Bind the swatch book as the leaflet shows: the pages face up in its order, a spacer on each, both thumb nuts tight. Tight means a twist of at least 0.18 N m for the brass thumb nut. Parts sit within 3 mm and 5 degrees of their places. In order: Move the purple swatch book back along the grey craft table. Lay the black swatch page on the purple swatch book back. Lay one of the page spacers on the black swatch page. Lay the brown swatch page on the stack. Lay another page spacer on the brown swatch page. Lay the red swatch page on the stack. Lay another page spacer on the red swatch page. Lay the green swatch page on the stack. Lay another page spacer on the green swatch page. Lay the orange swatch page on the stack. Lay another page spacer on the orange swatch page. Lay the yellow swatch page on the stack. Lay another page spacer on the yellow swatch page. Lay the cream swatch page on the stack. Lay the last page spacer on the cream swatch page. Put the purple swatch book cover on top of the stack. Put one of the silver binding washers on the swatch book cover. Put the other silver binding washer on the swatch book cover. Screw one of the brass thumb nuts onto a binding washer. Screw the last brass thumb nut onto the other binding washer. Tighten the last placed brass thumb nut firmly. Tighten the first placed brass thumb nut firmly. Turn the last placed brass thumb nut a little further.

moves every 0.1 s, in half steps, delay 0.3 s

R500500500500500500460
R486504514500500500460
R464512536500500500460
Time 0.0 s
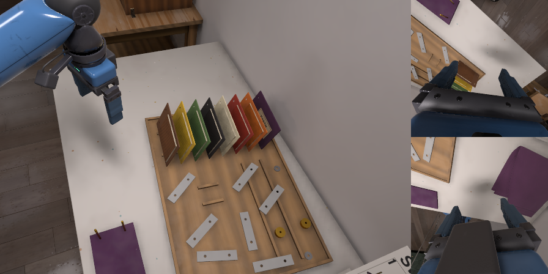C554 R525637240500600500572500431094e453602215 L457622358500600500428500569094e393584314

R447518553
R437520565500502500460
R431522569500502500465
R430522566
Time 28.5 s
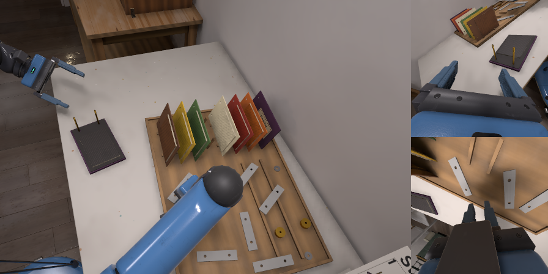C554 R508672319480597515570525433024e464627254 L422668409591537480463550422094e366614347

R526510481488496481500
R512518491493498491500
R503514497
R502504501499500497500
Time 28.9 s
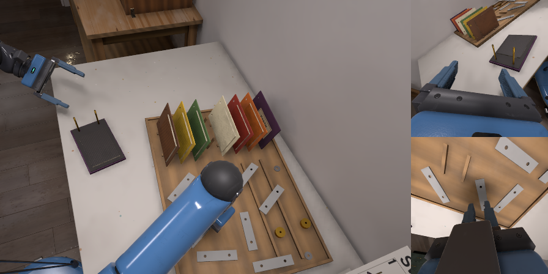C554 R517672312498600502575503434024e463627254 L422668409591537480463550422094e366614347

R500500500
hold
hold
hold
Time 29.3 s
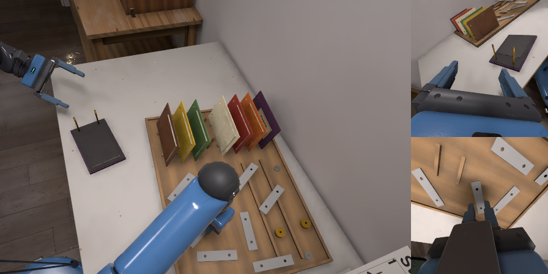C554 R518674312500600500575500434024e463627254 L422668409591537480463550422094e366614347

R500512500500500500512
R500524500
R498526499
R498524499
R498524499
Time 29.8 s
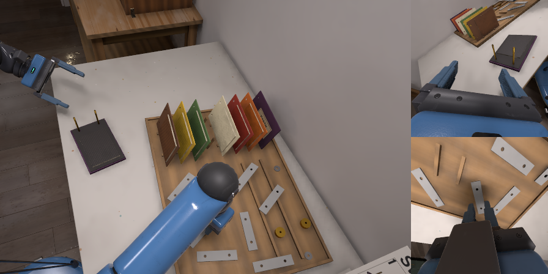C554 R518676312501600500575500434024e463627254 L422668409591537480463550422094e366614347

R500522500
R500520500
R500518500
R500512500
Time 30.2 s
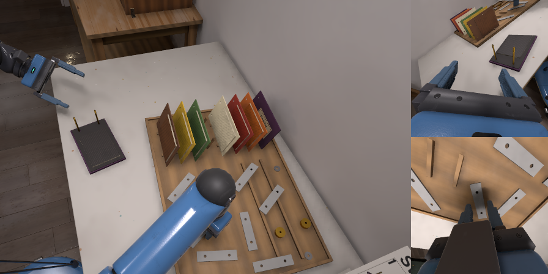C554 R518682312500600500575500434036e463627254 L422668409591537480463550422094e366614347

hold
hold
hold
R500500500499500502464
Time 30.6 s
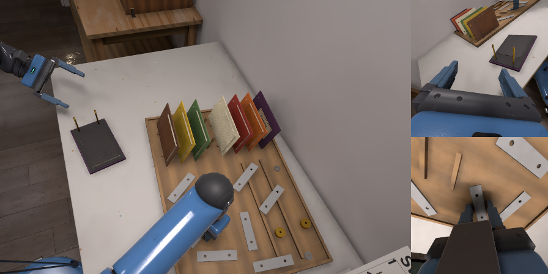C554 R518685312500600500575500434036e463627254 L422668409591537480463550422094e366614347

hold
R500498500500500500500
hold
hold
hold
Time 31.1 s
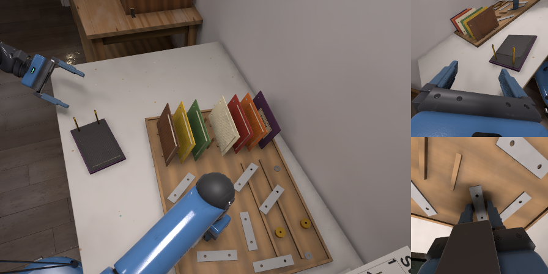C554 R518685312500600500575500434026e463627254 L422668409591537480463550422094e366614347

R497486503
R491462507500502500500
R474454525500506500500
R446468551500508500500
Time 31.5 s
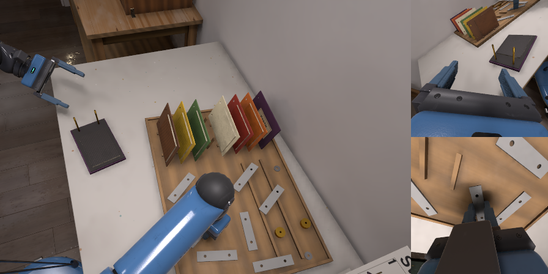C554 R517684312500600500575500434023e463627254 L422668409591537480463550422094e366614347

R427480570497508501500
R423486575499508502500
R423488575501508503500
R422488572501506503500
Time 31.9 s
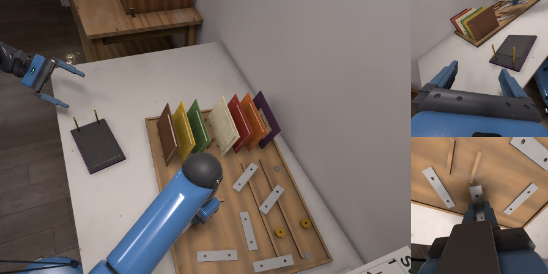C554 R507676322500600499571499430023e463627256 L422667409591537480463550422094e366614347

R422486572501506503500
R420488571501508503500
R419488573500508500500
R419486573500506500500
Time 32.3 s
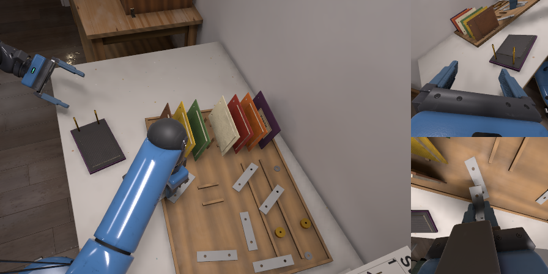C554 R492674336500600499568499427023e464626262 L422668409591537480463550422094e366614347

R420484571502506501500
R418486569502506501500
R418486569501506503500
R418484569501508503500
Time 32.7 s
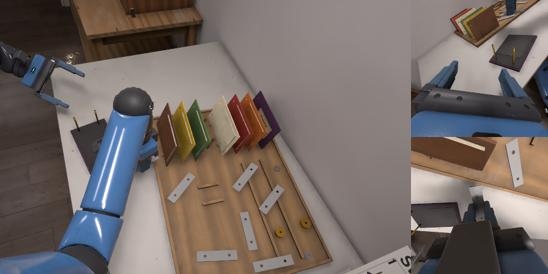C554 R474671352500600499564499423023e463624273 L422668409591537480463550422094e366614347

R419482567502508501500
R417482566502508501500
R418480564502508501500
R420478563502510501500
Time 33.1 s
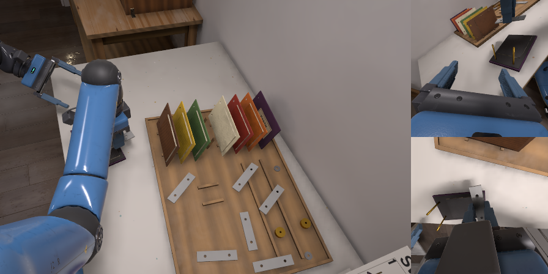C554 R456668367500600499559499419023e458619287 L422668409591537480463550422094e366614347

R438488550502508501500
R465506528502506501500
R486514510
R497508501
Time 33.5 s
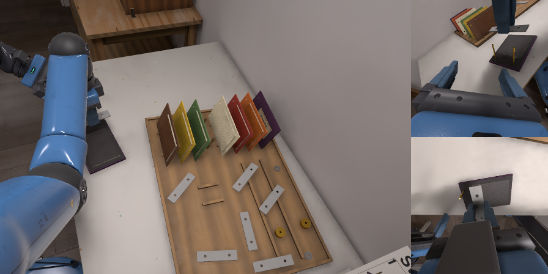C554 R437664383500600500553500415023e450608304 L422668409591537480463550422094e366614347

R500500500500500500500
hold
hold
hold
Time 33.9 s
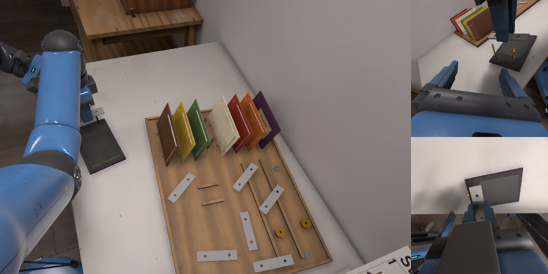C554 R435666384500600500552500414023e449607305 L422668409591537480463550422094e366614347

hold
R503500499
hold
hold
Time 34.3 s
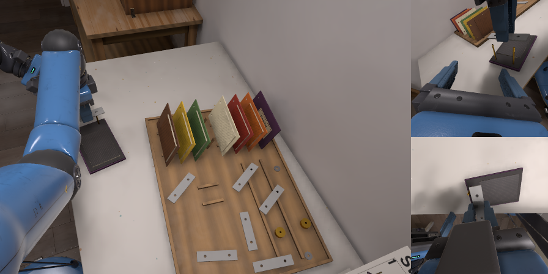C554 R434666384500600500552500415023e449607305 L422668409591537480463550422094e366614347

hold
R492502510
R486504521
R488508521499500497500
R491512514
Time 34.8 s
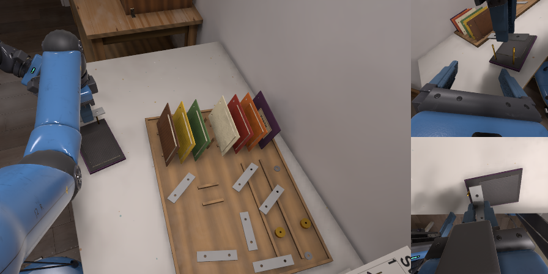C554 R435666384500600500552500414023e448606306 L422668409591537480463550422094e366614347

R495510507
R499508502
R500508500
R500510500
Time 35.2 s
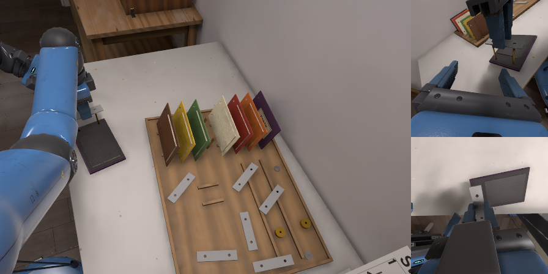C554 R432668388501600499552499415023e447602311 L422668409591537480463550421094e366614347

R500508500
R500504500
R501502498
hold
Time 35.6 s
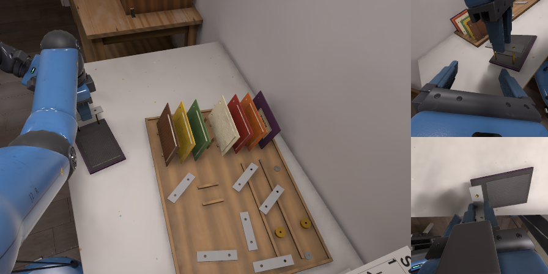C554 R432670388501600499552499415023e447602311 L422668409591537480463550422094e366614347

hold
hold
hold
hold
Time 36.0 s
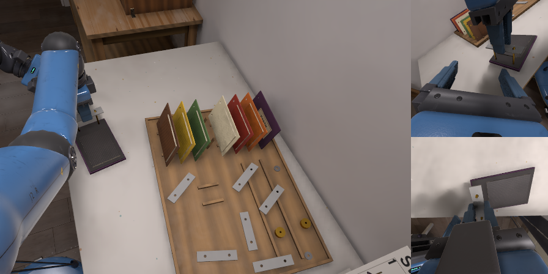C554 R432671388501600500552499415023e447602311 L422668409591537480463550422094e366614347

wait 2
R501516498
R501534498
R500540500
R500540500
R500536500
R500530500
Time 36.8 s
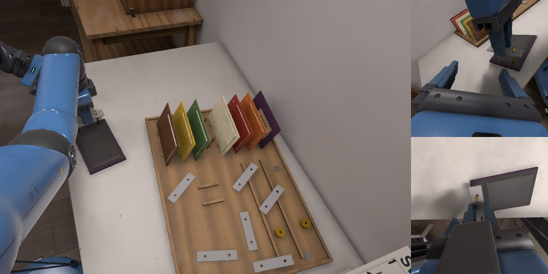C554 R432675388501600499552499414023e447601311 L422668409591537480463550422094e366614347

R500518500
hold
hold
hold
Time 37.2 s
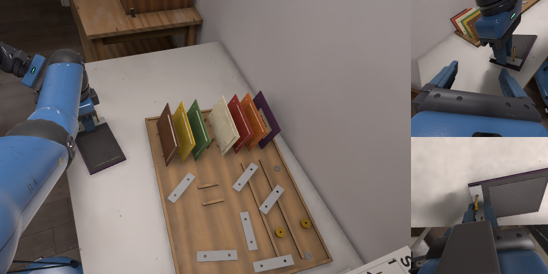C554 R432683388501600499552499414023e446598315 L422668409591537480463550422094e366614347

R500498500500500500515
R500500500500500500509
hold
hold
R500492500
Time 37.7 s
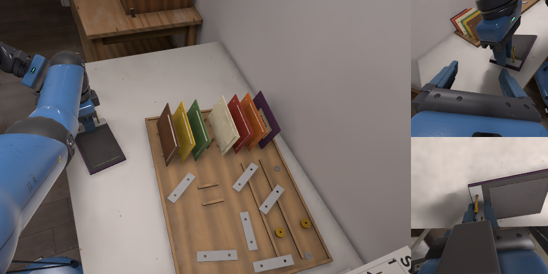C554 R432684388501600500552499414023e446598315 L422668409591537480463550422094e366614347

R500466500
R500438500
R503426499504496501500
R506430500508494503500
